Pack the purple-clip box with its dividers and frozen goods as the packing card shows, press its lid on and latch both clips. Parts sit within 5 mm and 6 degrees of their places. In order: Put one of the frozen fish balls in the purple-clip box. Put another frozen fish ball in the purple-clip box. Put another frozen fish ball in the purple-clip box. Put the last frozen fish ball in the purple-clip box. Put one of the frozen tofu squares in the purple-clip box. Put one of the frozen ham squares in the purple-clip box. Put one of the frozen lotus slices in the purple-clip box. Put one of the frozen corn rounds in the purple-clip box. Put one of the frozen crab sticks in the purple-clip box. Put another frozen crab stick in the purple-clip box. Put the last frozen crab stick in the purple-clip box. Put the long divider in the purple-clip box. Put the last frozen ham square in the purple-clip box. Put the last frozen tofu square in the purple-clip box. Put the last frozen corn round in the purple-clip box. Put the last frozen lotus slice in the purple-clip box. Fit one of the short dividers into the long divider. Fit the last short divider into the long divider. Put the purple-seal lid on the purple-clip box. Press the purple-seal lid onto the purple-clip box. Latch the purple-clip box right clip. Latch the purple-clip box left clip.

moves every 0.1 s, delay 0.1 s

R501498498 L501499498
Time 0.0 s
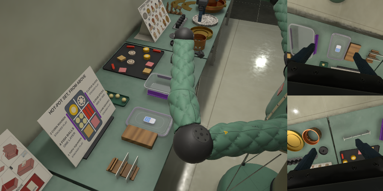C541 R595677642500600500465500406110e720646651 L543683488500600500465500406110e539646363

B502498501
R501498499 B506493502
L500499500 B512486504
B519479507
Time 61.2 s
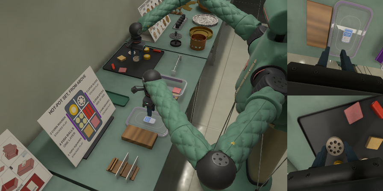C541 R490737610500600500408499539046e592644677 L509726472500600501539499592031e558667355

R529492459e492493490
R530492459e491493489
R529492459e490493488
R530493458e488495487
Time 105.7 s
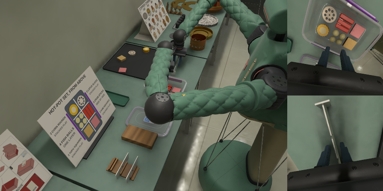C541 R559750615500600500405500532028e638656705 L528727537500600500599500490030e519660412

R501479499 L487496468500481500500e513502471
R500465497500498500500 L487496469500482500500e513501474
R499457493501496500500 L486496469500482500500e513503476
R495464484501490500500 L485496469500482500500e514501474
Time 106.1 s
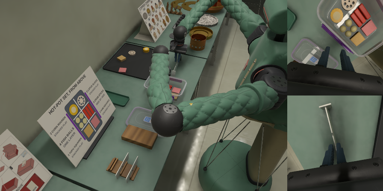C541 R559742615500600499405500530000e641654705 L522726524500600500598500518030e525660398

R491476475500484499500 L485497469500482500500e514502476
R489485470500482499500 L485497468500482500500
R489490469500481500500e464488484 L486496468500481500500
R491493470500482500500e466489484 L487495469500482500500
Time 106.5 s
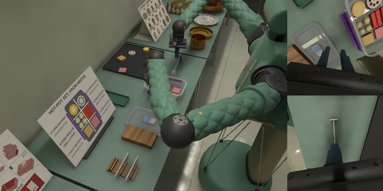C541 R555730605500600500400500510000e632646700 L515725510500600501589499545030e532661385

R491493471500481500500e466491483 L487495469499482501500
R491494471500481500500e467493483 L487496470499482501500
R491493470500481500500e467494483 L486496470500481500500
R490493471500482500500e468495482 L486496469500482500500
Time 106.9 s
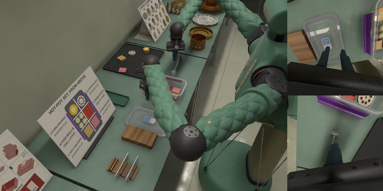C541 R550728592500600500402500481000e619641693 L508724497500600500573500568030e540662374

R490493472499482501500e470496480 L486496469500482500500
R491493472499481501500e471497480 L487496471500482500500
R491493472500481500500e470498480 L488497472499483500500
R491493472500482500500e470499479 L491504479499487500500
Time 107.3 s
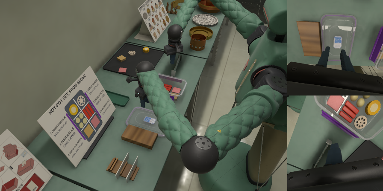C541 R545725579500600500411500454000e607638685 L501723483500600501551499586030e548663365

R490493472500482500500e472499480 L494510488500492500500
R490494472500481500500e472500478 L498507495
R491493472499481500500e473500477 L501501499500499501500
R492493472499481500500
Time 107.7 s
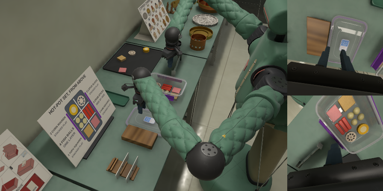C541 R540722566500600501428500431000e595636676 L498726476501600501539499592030e551665362

R491493471500481501500
R490496472500481501500
R491499474500482500500
R494510482500488500500e480509483
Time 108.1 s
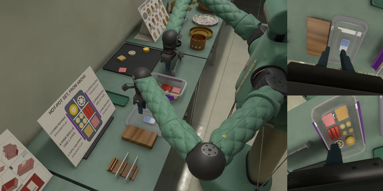C541 R536720554500600500451500413000e584636666 L498726476500600501539500592030e551665361

R498519490499494500500e485512488 L501498501
R500514497499498500500
hold
hold
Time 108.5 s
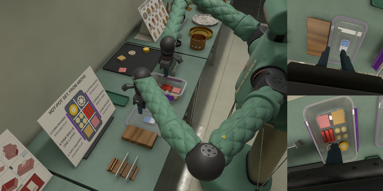C541 R533726548501600500462500407000e579639662 L498726476500600501539500592030e551665362

hold
hold
R501499501
R502500502 L501499502
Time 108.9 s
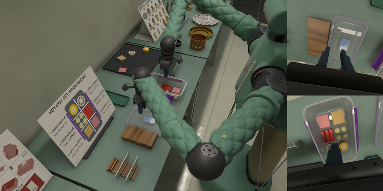C541 R533726548500600500462500407000e579639662 L498726476500600501539500592030e551665361

R502499503 L501498503
hold
hold
hold
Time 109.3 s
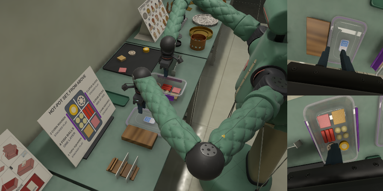C541 R534726549500600500462500408000e579639662 L498726477500600501539500592030e551665362

R504500507500504500528
R507501515500509500500
R509502523500514501500
R511503526500517501500
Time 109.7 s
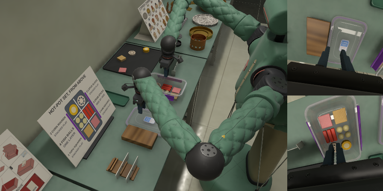C541 R535727552500600500456500410018e581639665 L498726477500600501539499592030e551665362

R511503528500518500500e518503519
R511503528500517499500e518502518
R511503527500517500500
R512503528500518500500
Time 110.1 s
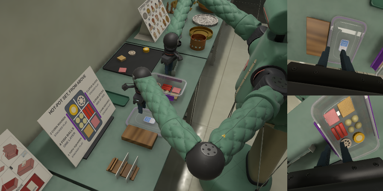C541 R539728563500600500434500425028e591639674 L498726477500600501539500592030e551665362

R511503528500518500500
R511503529500518500500
R512503528500518500500e521503515
R511502528500518500500
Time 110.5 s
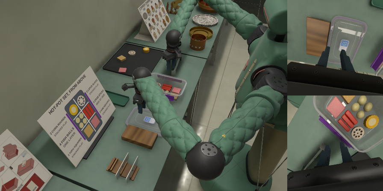C541 R544730576500600500416500446028e601642683 L498726477500600501539499592030e551665362

R511502527500517500500
R511503528500518500500
R511504529501518500500
R511503528500517500500e522506512
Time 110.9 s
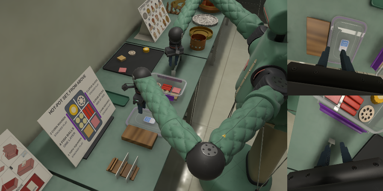C541 R548732588499600499404499471028e614644691 L498726477500600501539499592030e551665362

R511503527500518500500
R512503527500518500500
R511503528500517500500
R511503528500518500500
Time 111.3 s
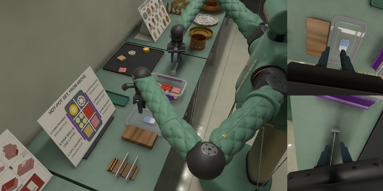C541 R553734600500600500400500498028e626647698 L498726477500600501539499592030e551665362

R511503527500518500500e524508510
R511504526500517500500e523508509
R508509520501512500500e513510506
R505514513501508500500e504509503
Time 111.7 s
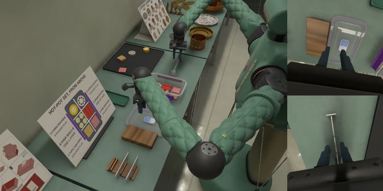C541 R557736612499600499403500525028e640651704 L498726477500600501539500592030e551665362

R503510506
hold
R501498499500500500500
hold
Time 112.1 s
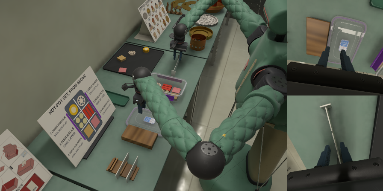C541 R559740615500600500405500532028e642653705 L498726477500600501539500592030e551665362

R501500500
R501507500
R501514500
R501516500 L501499500
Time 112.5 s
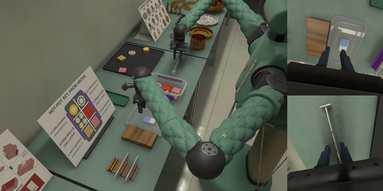C541 R559741615500600500405500532028e642654705 L498726477500600501539500592030e551665362

R501514500
R501512500
R501511500e490502497
R501506500
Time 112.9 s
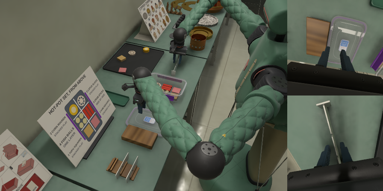C541 R559748615500600500405500532028e640657705 L498726477500600501539500592030e551665362

hold
hold
R501498500500500500472
hold
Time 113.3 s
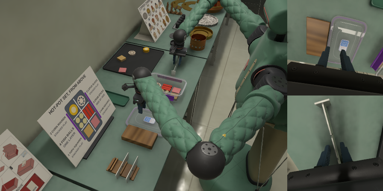C541 R559750615500600500405500532028e639657705 L498726477500600501539500592030e551665362

hold
hold
R501498500
R501490500
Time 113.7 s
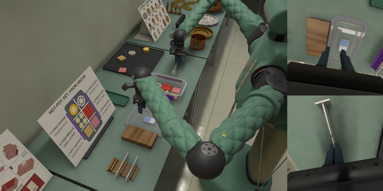C541 R559750615500600500405500532002e639657705 L498726477500600501539500592030e551665362

R501479499
R500465497500498500500
R499457494500496500500e499483496
R495463485500490500500e486479491
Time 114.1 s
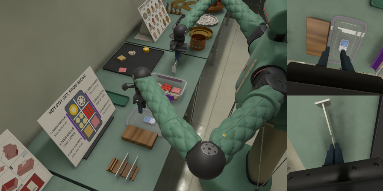C541 R558739614500600500404500530002e641654705 L498726477500600501539500592030e551665362

R492476476500484499500
R490486471500482500500
R490491471500482500500
R491493471500482500500
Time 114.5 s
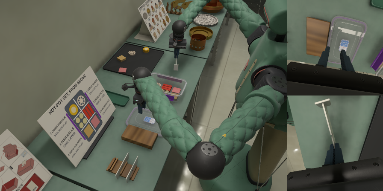C541 R554730604500600500400500507002e633646701 L498726477500600501539500592030e551665362

R491493471499481500500e466491483
R491493472499481500500e468491482
R491493472500481501500e468493482
R491493471500481501500e468495481
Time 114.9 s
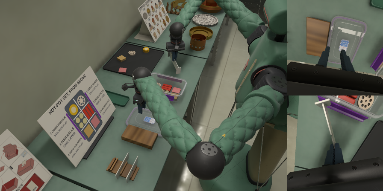C541 R550727591500600500402500478002e620642694 L498726477500600501539500592030e551665362

R490493471500481500500e468496481
R490493471500481500500e469496480
R491493472500482500500e470497480
R491493472499482500500e472499480
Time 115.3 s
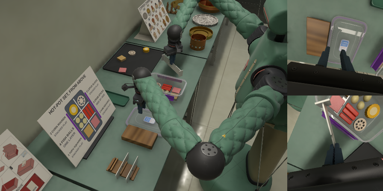C541 R545725578500600501413500451002e606638685 L498726477500600501539500592030e551665362

R491493472499481500500e472499479
R491493472500481500500
R491493472500482501500
R491493472500482500500
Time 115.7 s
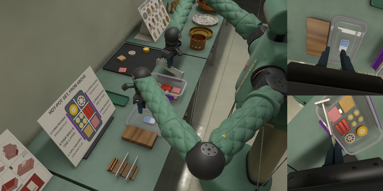C541 R540722565500600500431500428002e595636676 L498726477500600501539500592030e551665362

R490493472499481500500e474501476
R490496472499481500500
R492499473500482501500
R494510481500488501500
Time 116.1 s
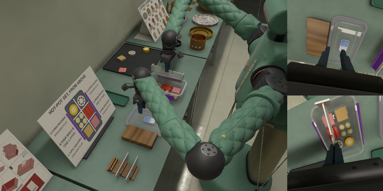C541 R535720553500600500454500411002e585636667 L498726477500600501539500592030e551665362

R498519491500494500500
R500514498499497500500
hold
R502499501
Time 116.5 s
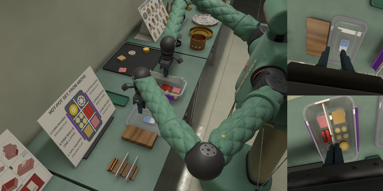C541 R533726549500600500463500407002e579640663 L498726477500600501539500592030e551665362

hold
hold
hold
R501510501e495506496
